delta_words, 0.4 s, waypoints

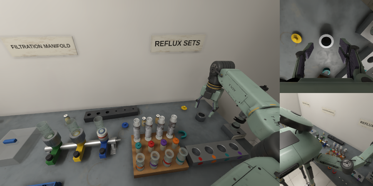R 370 422 464, 1 100 0, 61 0 -79, 72. Base. Camera 1353, 0 55 83, 100 0 0

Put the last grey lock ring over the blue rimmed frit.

R down 34 B500500500
